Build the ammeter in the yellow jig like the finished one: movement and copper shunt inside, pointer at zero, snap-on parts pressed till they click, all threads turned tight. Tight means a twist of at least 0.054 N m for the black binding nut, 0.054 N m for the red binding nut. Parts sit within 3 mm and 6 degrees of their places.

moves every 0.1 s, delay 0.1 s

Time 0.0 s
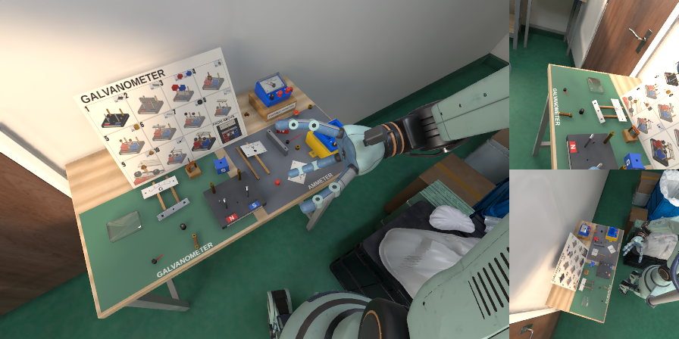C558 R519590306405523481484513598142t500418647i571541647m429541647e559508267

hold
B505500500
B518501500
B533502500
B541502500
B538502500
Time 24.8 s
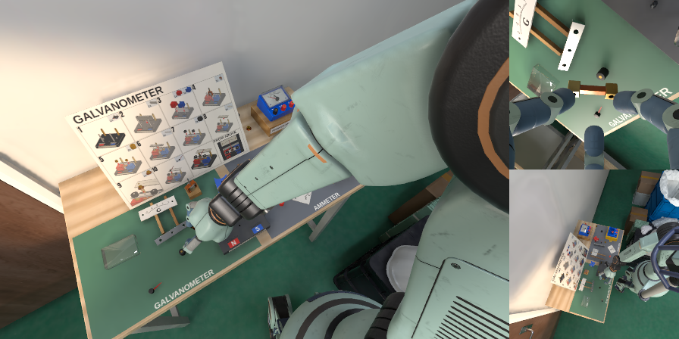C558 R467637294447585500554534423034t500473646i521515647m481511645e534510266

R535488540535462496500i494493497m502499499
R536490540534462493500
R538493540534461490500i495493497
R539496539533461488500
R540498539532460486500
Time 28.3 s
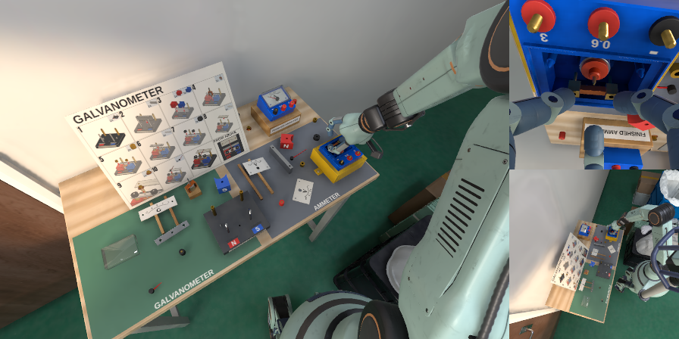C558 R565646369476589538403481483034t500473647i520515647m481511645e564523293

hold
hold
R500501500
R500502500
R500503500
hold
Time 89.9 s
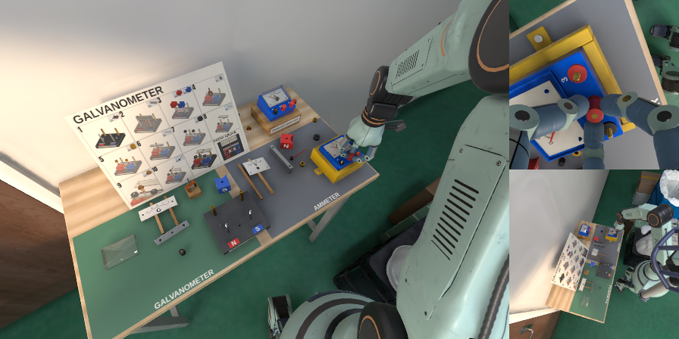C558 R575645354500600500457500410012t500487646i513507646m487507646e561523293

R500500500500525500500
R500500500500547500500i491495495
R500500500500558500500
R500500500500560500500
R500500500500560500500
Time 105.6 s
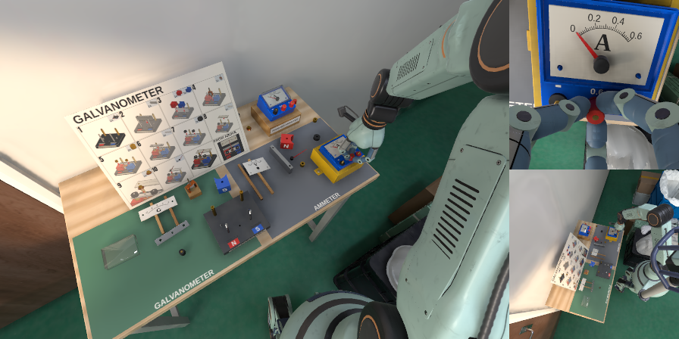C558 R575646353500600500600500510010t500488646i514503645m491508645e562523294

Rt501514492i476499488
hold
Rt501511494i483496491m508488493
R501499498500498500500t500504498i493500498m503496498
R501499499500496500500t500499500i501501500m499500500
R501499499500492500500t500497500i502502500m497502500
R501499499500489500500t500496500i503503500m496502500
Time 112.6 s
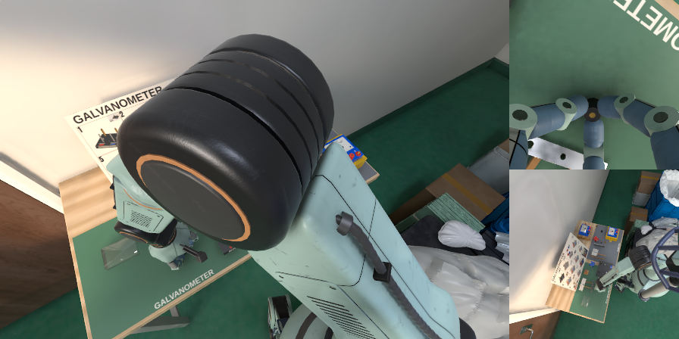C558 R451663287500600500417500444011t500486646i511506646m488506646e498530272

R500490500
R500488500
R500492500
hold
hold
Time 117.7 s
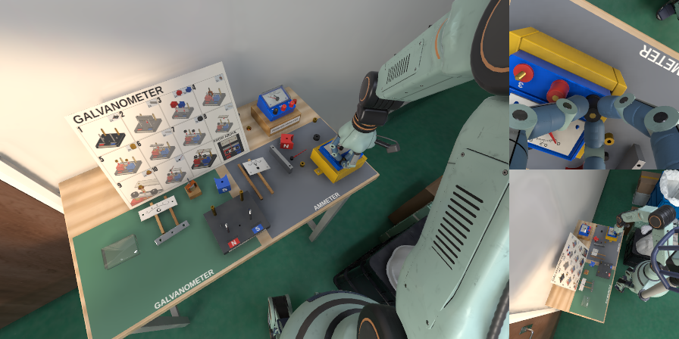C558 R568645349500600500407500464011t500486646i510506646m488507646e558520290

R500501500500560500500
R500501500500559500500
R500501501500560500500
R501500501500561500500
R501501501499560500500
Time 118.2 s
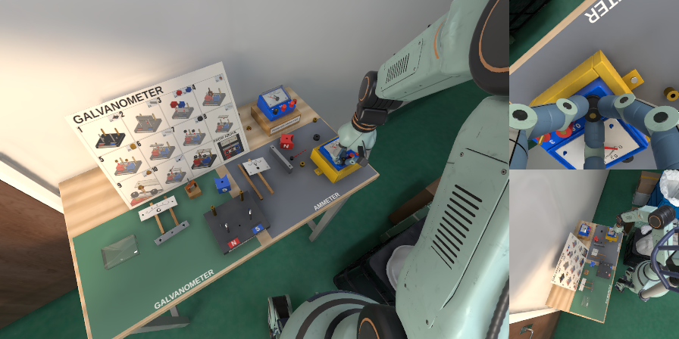C558 R568645350500600500427500568011t500486646i511506646m489507646e558520290

R501501501499559500500
R501500500500560500500i489495495m508493496
R501500500500560499500
R502501500500560500500
R502501500500561500500
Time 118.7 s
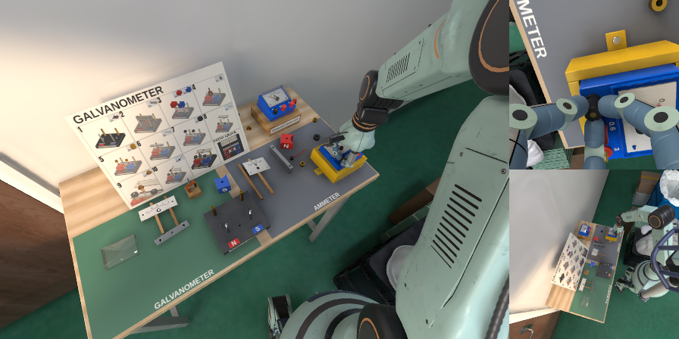C558 R568645350500600500540500592011t500486646i511506646m489507646e558520291

R501501500500560500500
R501501499500559500500
R501501499500561500500
R501501499500560500500
R501501499500559500500
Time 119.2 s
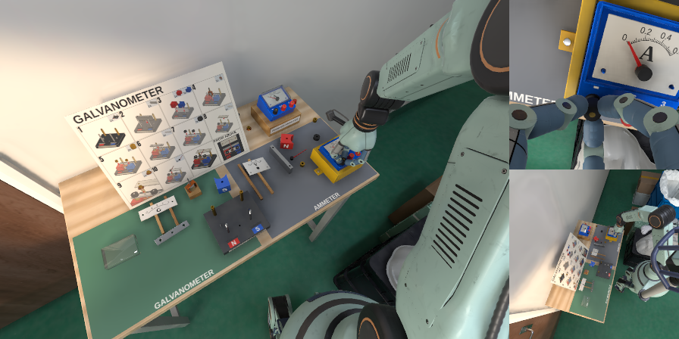C558 R568645350500600500600500503011t500485646i510506646m489506646e558520290

R501501499499560500500
R500500499499560500500
R500501499500560499500
R500501499500560499500
R500500499500555500500t500506497i493496496m507496497
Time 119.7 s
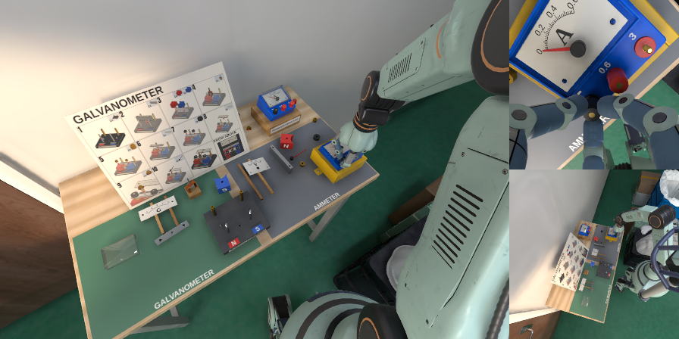C558 R568645349500600500547500412011t500485646i510506646m488506646e558520290

R500500500500536500500t500502499i497499499m502499499
R500501500500513500500t500499500i501501500m499501500
Rt500497500i503502500m497502500
Rt500497500
R500500500
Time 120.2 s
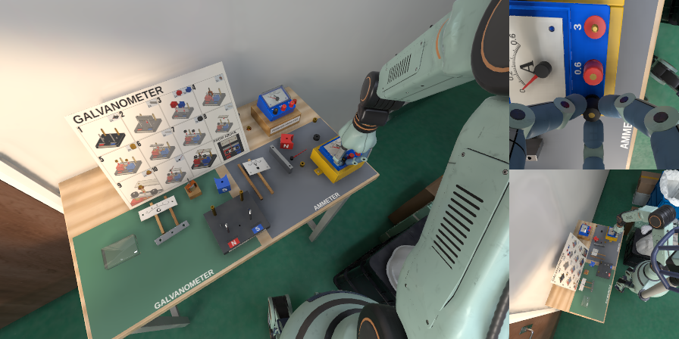C558 R568645349500600500506500400014t500483646i512507647m487507646e558520290

Ri504502500m498501500
hold
Ri503502500m499501500
Rm499501500
R500499500500496500500
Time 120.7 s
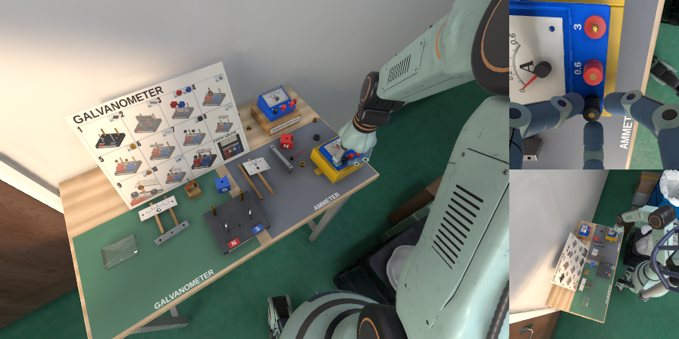C558 R568645349500600500506500400021t500481646i516509646m484509647e558520290

R500496501500477500500t500500501
R500494501500457500500
R499495501500447500500
R499497500500444500500
R500498500500444500500
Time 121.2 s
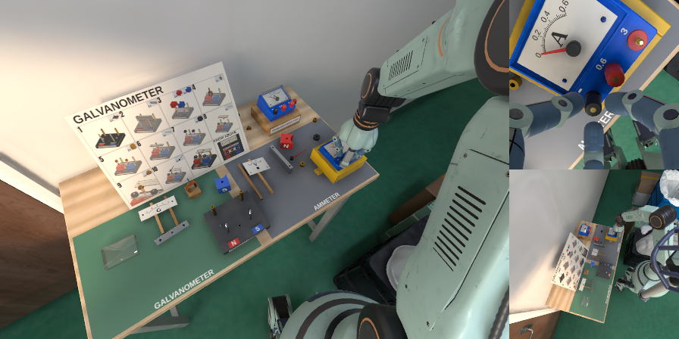C558 R568643350500600500565500424022t500481647i516510646m483509647e558519289

R500499500500444501500
R500499500500444501500
R500499500500445500500
R500499500500444500500
R500500500500445500500
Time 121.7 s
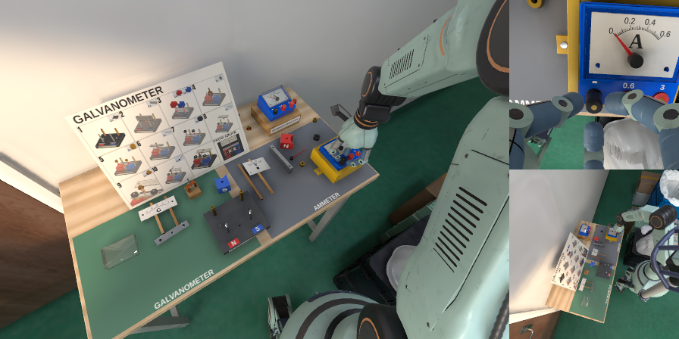C558 R568642349500600500596500528022t500481647i516510646m483509647e558519289

R501500500500444500500
R500500500500444500500
R500500500500445501500
R500500500500445501500
R500500500500444500500
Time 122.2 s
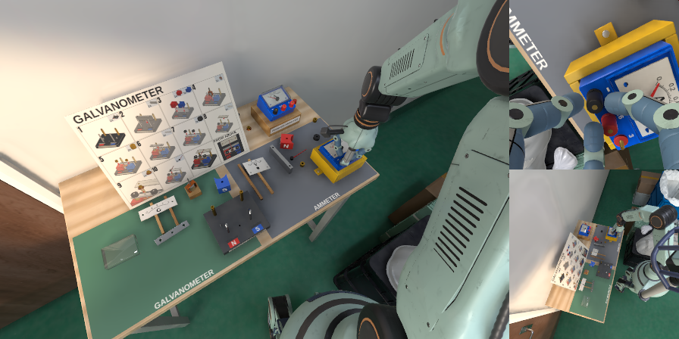C558 R568642349500600500534500594022t500481647i516510646m483509647e558519289

R500500500500445500500
R500500500500444500500
R500500500500444500500
R500500500500444500500
R500501500500444500500
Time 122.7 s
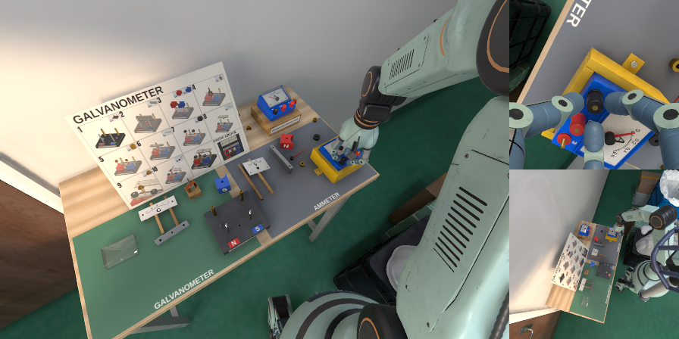C558 R568642349500600500437500577022t500481647i516510646m483509647e558519289

R500501500500444500500
R500501500500444500500
R500501500500445500500
R500501500500445500500
R500501500500444500500
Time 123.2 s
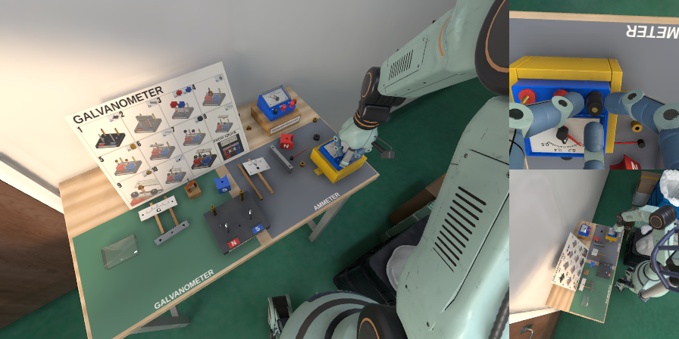C558 R568643349500600500401500484022t500481647i516510646m483509647e558519289

R500502500500444500500
R500503500500445501500
R500504500500449501500t500506500i496498500m504498500
R500503500500468500500
R500503500500488500500i496498500m504498500
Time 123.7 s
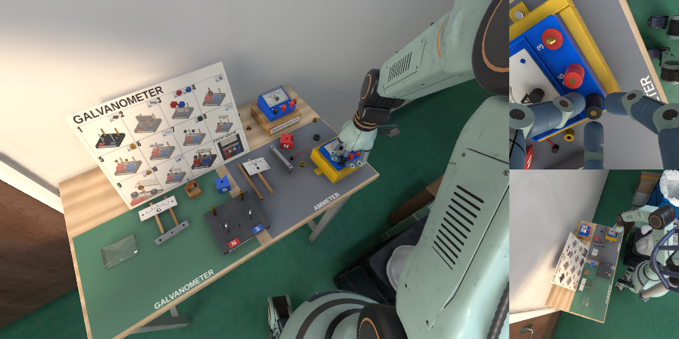C558 R568644349500600500458500409018t500484647i515509647m485509647e558520290

Rt500501499i499499499m501500499
Rt500504497i496498497m504498497
Rt500507496i492495495m508495495
Rt500509496i491495495m510494495
Rt500506497i494496497m508495496
R500500500500516500500t500505498i496497498m505497498
R500500500500540500500
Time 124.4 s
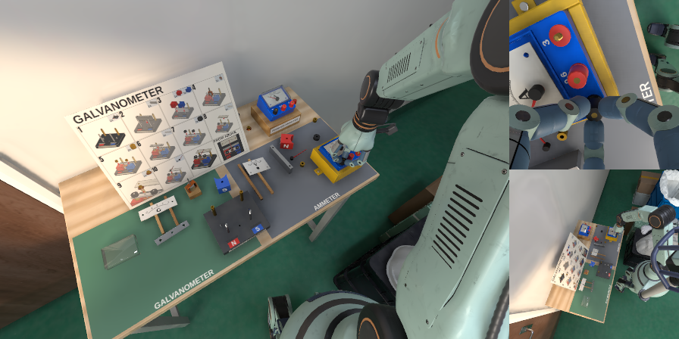C558 R568645350500600500462500408010t500487646i511507645m488507645e558520290

R500500499500555499500i495498498
R500500500500559499500i494498497m506495497
R500500500500560500500t500506497i493497497m507494496
R500500500500560500500t500507497i491496496m508493496
R500500500500560500500
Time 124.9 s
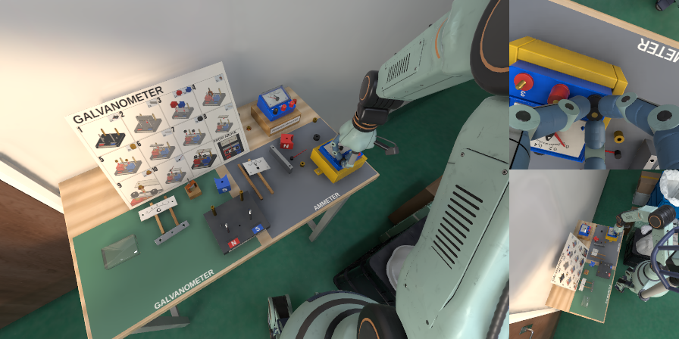C558 R568645350500600500403500477011t500487646i512506645m488508646e558520290

R500500500500560500500
R500501500500560500500m508493495
R500501500500560500500
R500500500500560500500
R500500500500560500500
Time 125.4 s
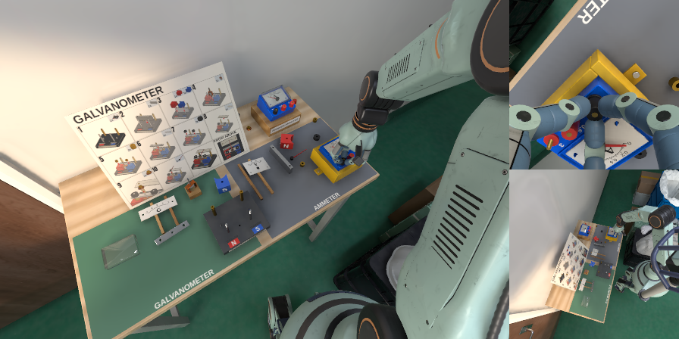C558 R568645349500600500446500584010t500488646i512506645m489507646e558520290

R501501500500559500500
R501501500500560500500
R501500500500560500500
R501501500500561500500i490497495m506493496
R501501500500560500500
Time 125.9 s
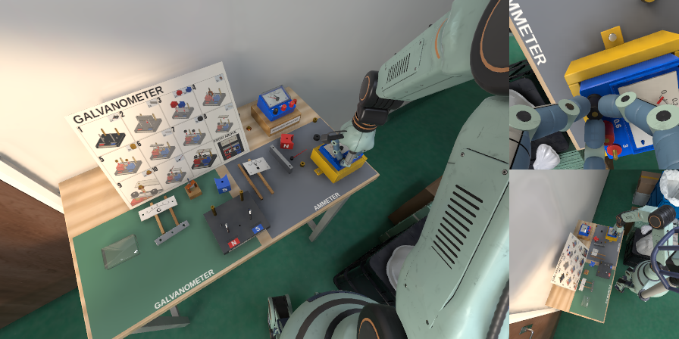C558 R568645349500600500552500585010t500487646i512506645m489507645e558520290

R501501500500560500500
R501501500500560500500
R501501500500559500500
R501501500500560500500
R501501500500560500500
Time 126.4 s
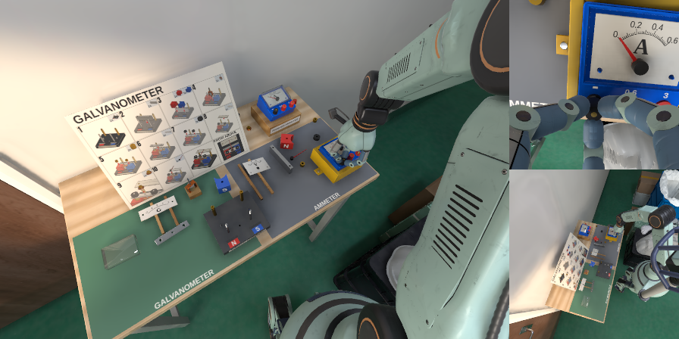C558 R568645350500600500600500491010t500487646i511506645m488506645e558520290

R500501499500560500500
R500501499500560500500
R500501499499560500500
R500501500499560500500i492497496m507495496
R500501500500545499500t500503498i496499498m503497498
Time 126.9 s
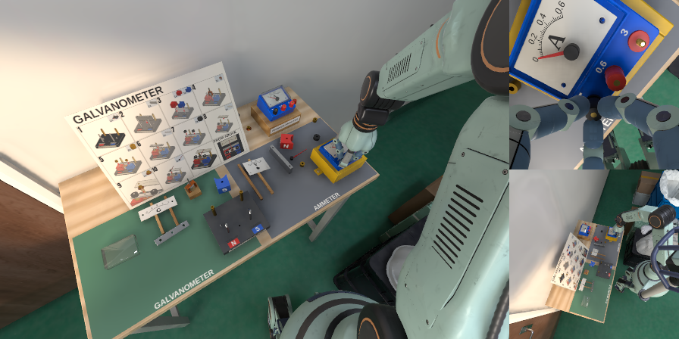C558 R568645350499600500545500411010t500487646i511506645m488506646e558520290

R500500499500520499500t500499500i501500500m499500500
Rt500497500i502501500m498501500
Rt500497500i503502500m497502500
hold
Ri501501500m499501500
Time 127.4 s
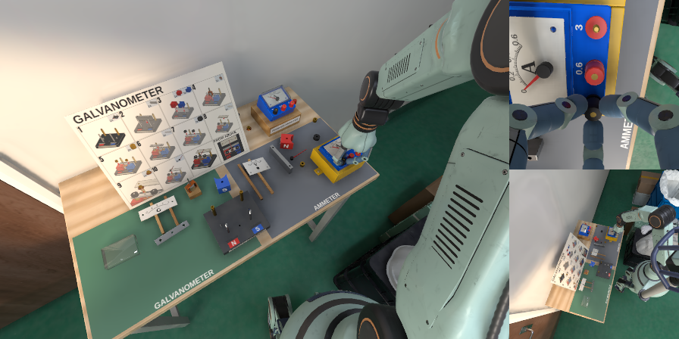C558 R568645349500600500506500400015t500484646i513507645m486507646e558520290

R500499501500485500500t500498500
R500496501500461500500i501501501m500501500
R500496500500445501500t500498500i502501501
R499497500500440501500m499501501
R500498501500439500500i502501501
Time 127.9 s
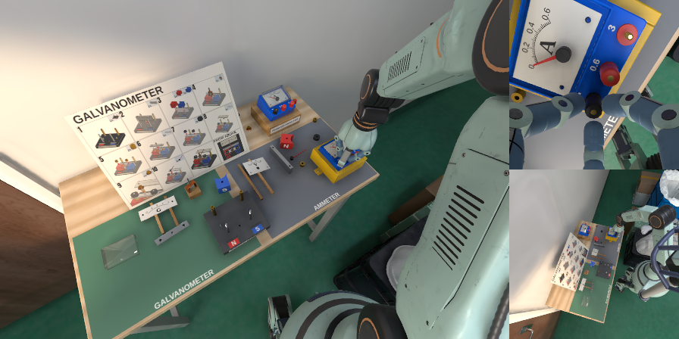C558 R568644349500600500552500415019t500482646i515508646m485509646e558520290

R500498501500440500500
R500499500500441500500
R500499500500440501500
R500499500500439501500
R500499500500440500500
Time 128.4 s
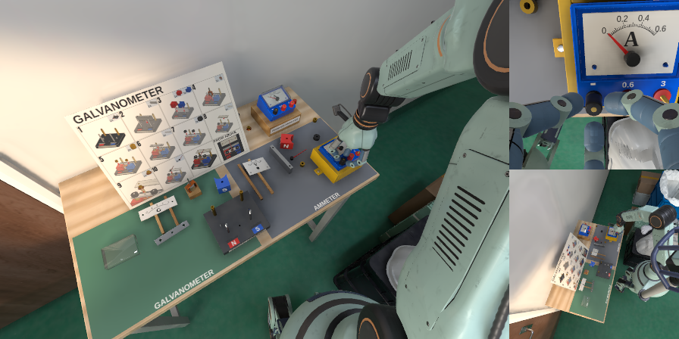C558 R568643350500600500599500510022t500481646i516509646m484509647e558519289

R500500500500440500500
R500500500500441501500
R500500500500440501500
R500500500500441500500
R500500500500440500500
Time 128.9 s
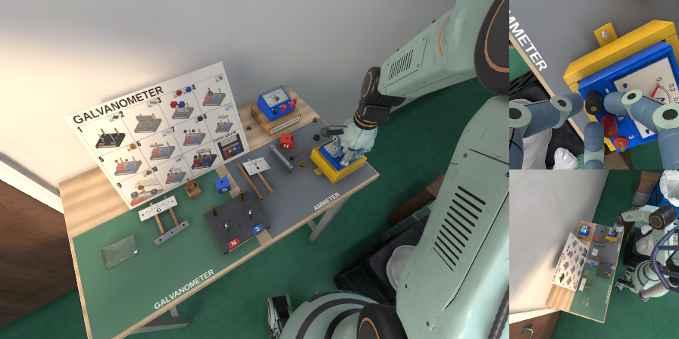C558 R568643350500600500534500594022t500481646i516509646m484509647e558519289

R500500500500440500500
R500500500500440500500
R500500500500440500500
R500501500500440501500
R500501500500440501500
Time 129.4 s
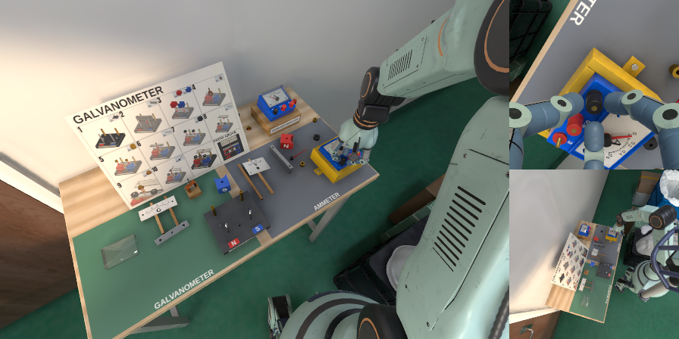C558 R568643350500600500431500572022t500481646i516509646m484509647e558519289

R500501500500439500500
R500501500500440500500
R500501500500440500500
R500502500501440500500
R500503500501441500500
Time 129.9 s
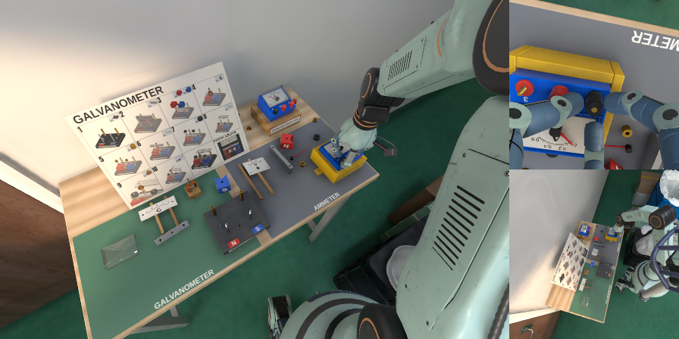C558 R568643350500600500405500468022t500481646i516509646m484509647e558520290

R500503500500441500500i499500500m501499500
R500504499500456500500t500504500i496498500m504497500
R500503500500479500500
R500502500t500504500i496498500m505498500
Rt500501500i499499499m502499499
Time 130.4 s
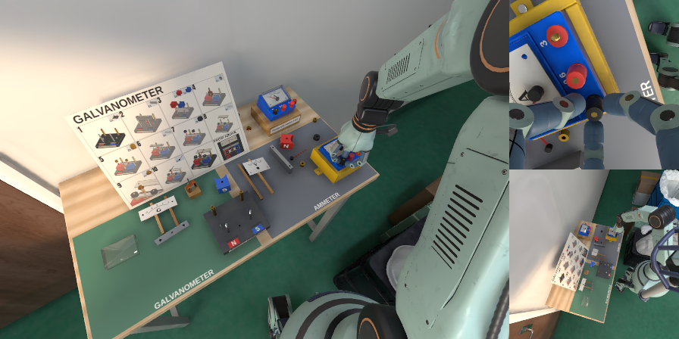C558 R568645350500600500460500408016t500484646i514508647m486508647e558520290

R500501500500500500500t500503498i495497497m506497497
Rt500506497i491495495m509495495
Rm510495495
R500500500500516500500
R500500500500540500500m509495495
R500500500500555500500
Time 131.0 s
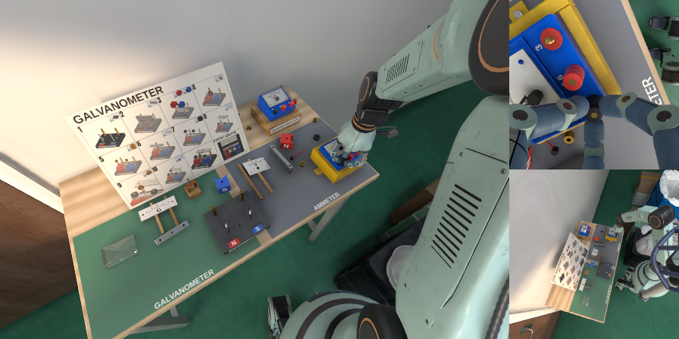C558 R568645350500600500446500416011t500486645i512506646m488507646e558520291

R501500500500559500500t500506497i490495495m509494494
R501500500500560500500m509494495
R500500500500561500500
R500500500500560500500i490496495
R500500500499560500500
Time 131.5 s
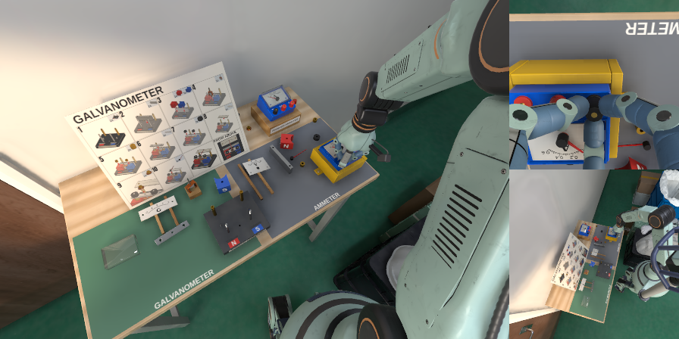C558 R568645350500600500401500511011t500486645i512506646m488506646e558520290

R500500500499560500500
R500500500500559500500
R500500500500561500500
R500500500500560500500
R500500500500560500500
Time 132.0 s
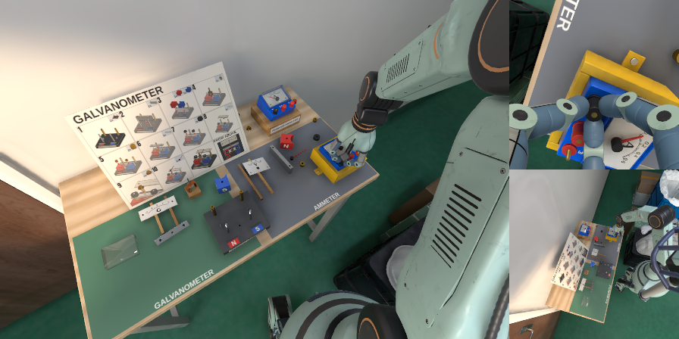C558 R568645350500600500477500597011t500486645i512506646m488506646e558520291

R500500500500560500500
R500500500500560500500
R500500500500560500500
R500500500500559500500
R501500500500560500500
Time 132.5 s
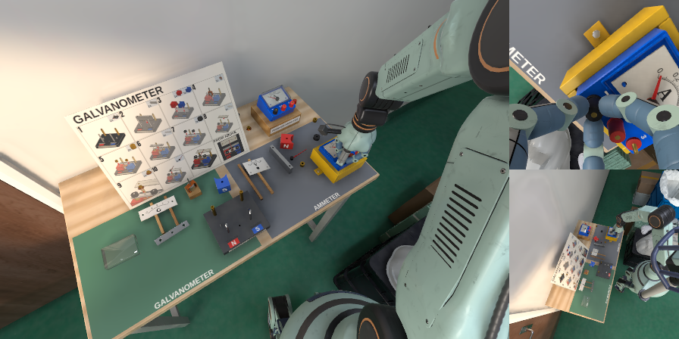C558 R568645350500600500570500571011t500486645i512506646m488506646e558520291

R501500500500560500500
R500500500500560500500
R500500500500560500500
R500500500500560500500
R500500500500559500500
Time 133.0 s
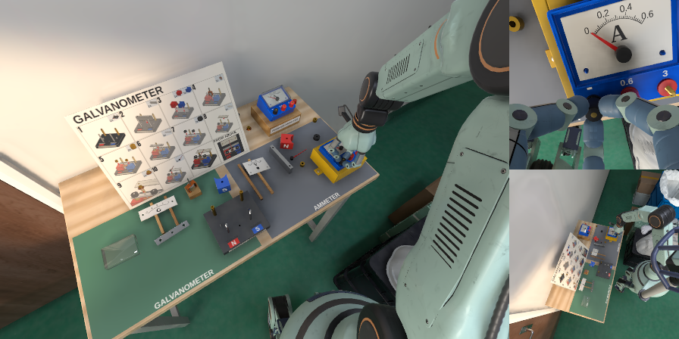C558 R568645350500600500594500467011t500486645i512506646m488506646e558520291

R500501500499559500500
R500501500499560500500
R500500500500559499500m509495495
R500500500500544499500t500503499i495498498m504498498
R500500500500521500500t500499500i501500500m500501500
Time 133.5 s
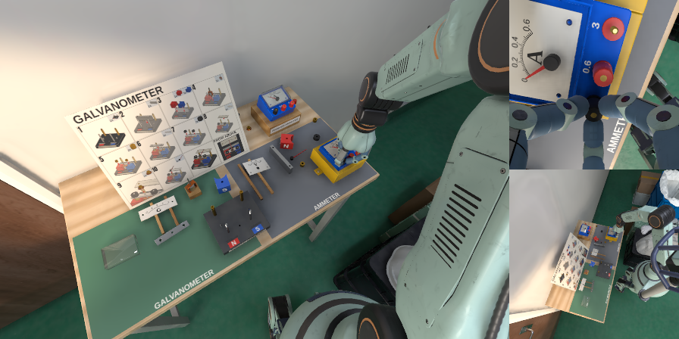C558 R568645350500600500515500401011t500486645i512506646m488506646e558520291

Rt500497500i502501500m498501500
Ri502501500m498501500
R500500500500500500500
hold
R501498500500486500500i501501500m498501500
R501496500500463500500t500499500i502502500
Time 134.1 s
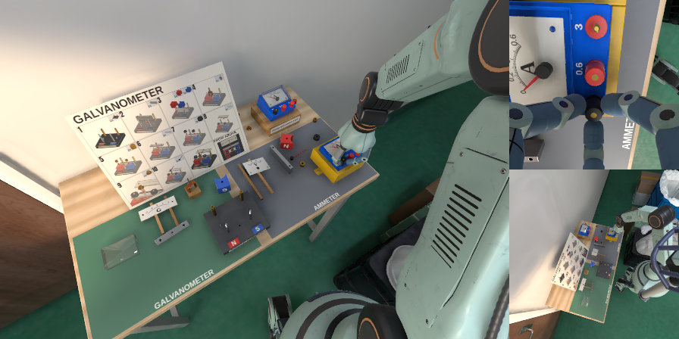C558 R568645350500600500507500400017t500483645i514507646m486508646e558520291

R500495500500448500500t500498501i502502501m498502501
R500497500500444500500
R500498500500445500500m499501500
R500498501500445500500
R500499501500444501500
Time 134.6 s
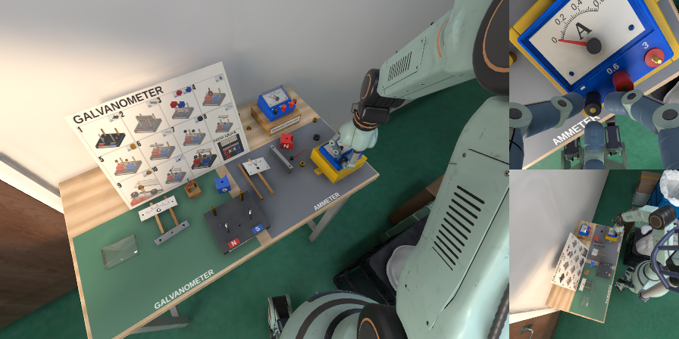C558 R568643350500600500586500449021t500481646i516509647m484509647e558520290

R500499500500445501500
R500499500500444500500
R500499500500444500500
R500500500500444500500
R500500500500444501500
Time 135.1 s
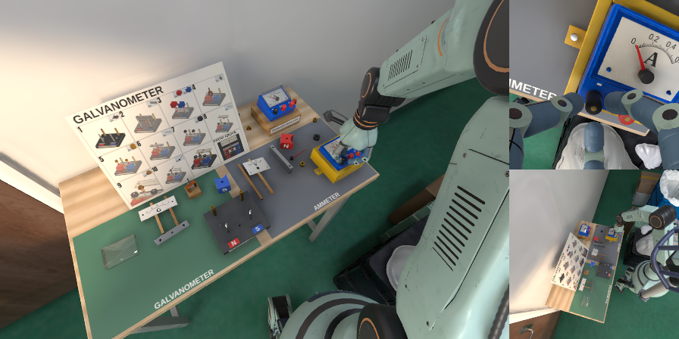C558 R568643350500600500587500548022t500481646i516509647m484509646e558520289

R500500500500445501500
R500500500500445500500
R500500500500444500500
R500500500500444500500
R500500500500444500500
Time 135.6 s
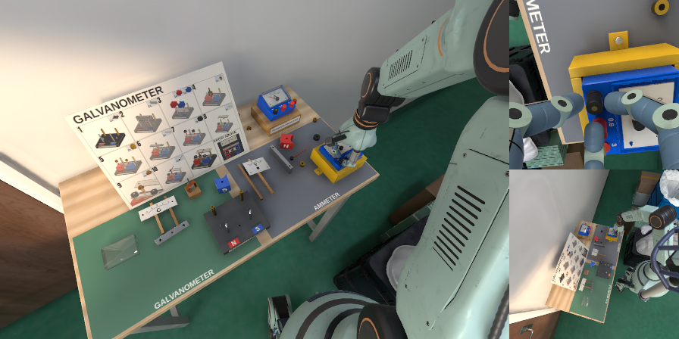C558 R568643350500600500492500600022t500481646i516509647m484509646e558520289

R500500500500444500500
R500500500500444500500
R500500500500445500500
R500501500500444500500
R500501500500445501500
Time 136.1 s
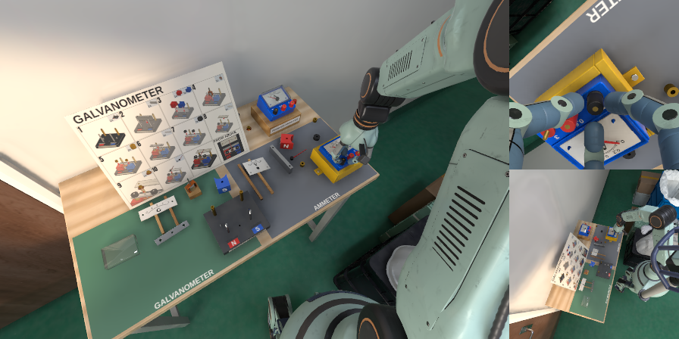C558 R568643350500600500415500553022t500481646i516509647m484509646e558519289

R500501500500444501500
R500501500500444500500
R500501500500444500500
R500502500500444500500
R500503500501444500500
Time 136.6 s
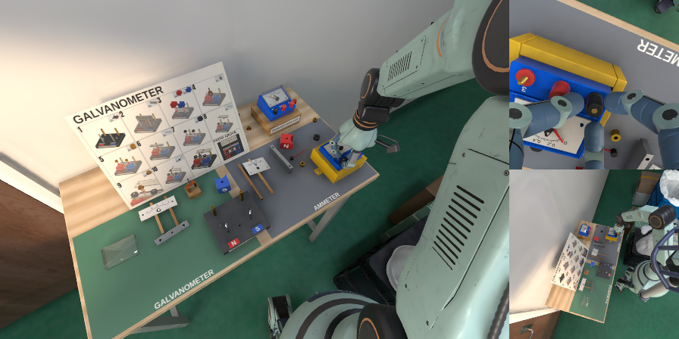C558 R568644350500600500412500452022t500481646i516509647m484509646e558520290

R500503500501445500500t500501500i499499500
R500503500500459500500t500504500i495497500m504498500
R500503500500481500500
R500503500t500504500
Rt500499500m500499500
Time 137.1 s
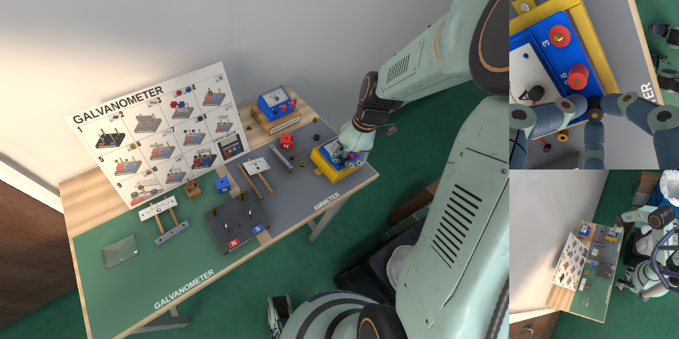C558 R568645350500600500462500407015t500485646i513507647m486508646e558520291

Rt500502499i495497497m504498498
R500500500t500506497i491495495m508496496
Rt500508496i489494493m510494494
R500500500500515500500
R500500500500539500500t500506497
R500500500500555500500i490495495
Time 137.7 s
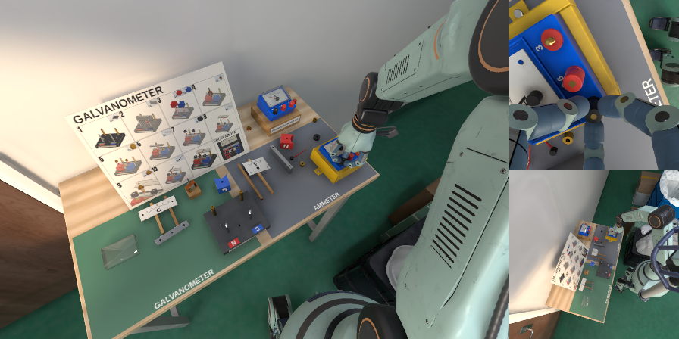C558 R568645350500600500447500415011t500487645i511506646m488507645e558520291

R500500500500559500500
R500500500499561500500
R500500501499561500500
R501500501500560500500
R501500500500560500500
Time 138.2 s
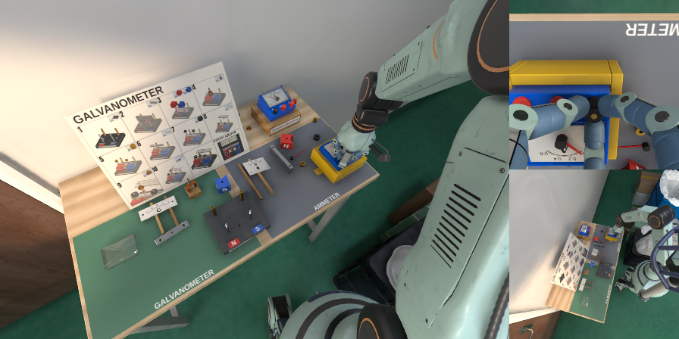C558 R568645350500600500400500510011t500487645i512506646m488507645e558521291

R501500500500560500500
R501500500500560500500
R501500500500560500500
R501500500499560500500
R501500501499560500500
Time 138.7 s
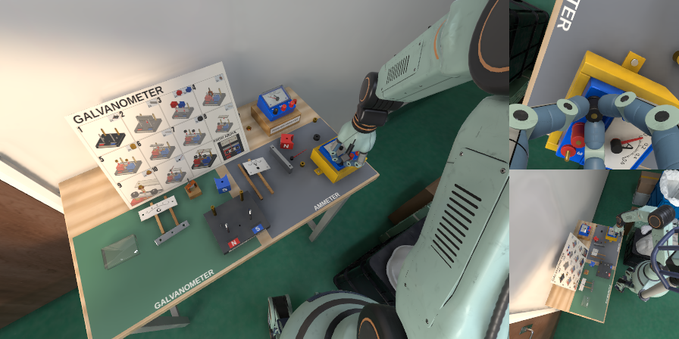C558 R568645350500600500465500594011t500487645i512506646m488507645e558520291

R501500501500561499500
R501501500500559499500i488497494m506494497
R501501500500560500500
R501500500500560500500
R501500500500561500500
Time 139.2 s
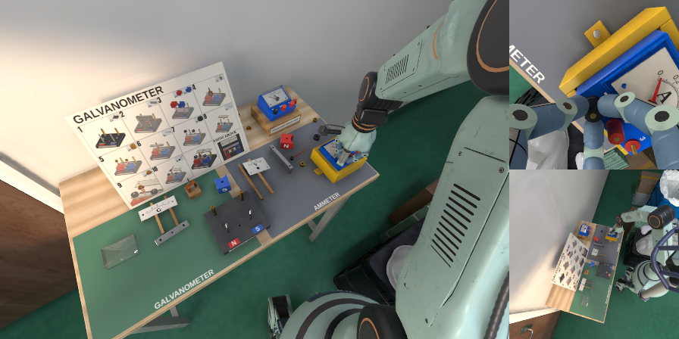C558 R568645350500600500569500572011t500486646i511506646m488507645e558521291

R500500499500560500500
R500501499500560500500
R500501500500560500500
R500500500500559500500
R500500500500560500500
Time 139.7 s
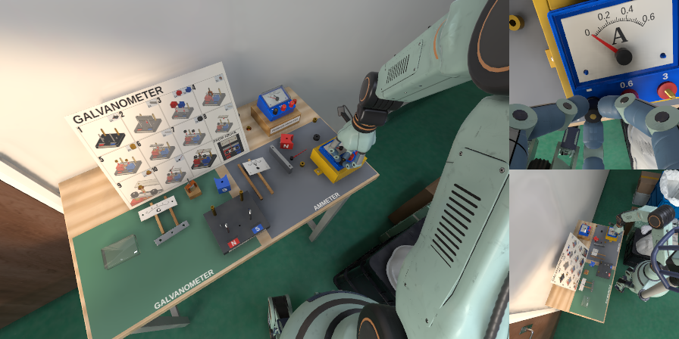C558 R568646350500600500595500468011t500486645i511506646m487507646e558521291

R500501499500560500500i491497495m509495495
R500501499499560500500
R500500500499559500500
R500500500500545499500t500503499i496498498m504498498
R500500500500521499500t500499500i499500500m499500500
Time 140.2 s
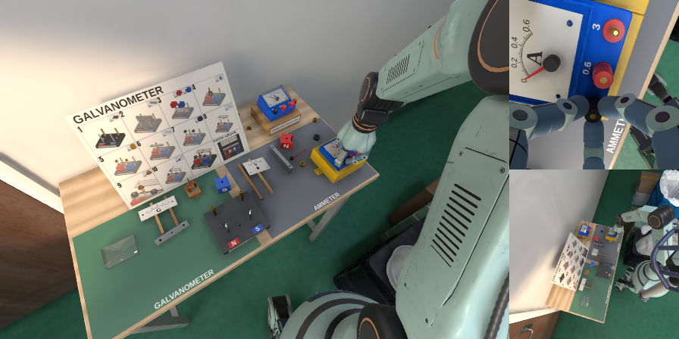C558 R568646350500600500516500401011t500486645i511506646m488507646e558521291

Rt500497500i502501500m498501500
Rm497501500
hold
Ri501501500
R500498500500485500500i502502500
R500495500500462500500t500499501i503502501m499501501
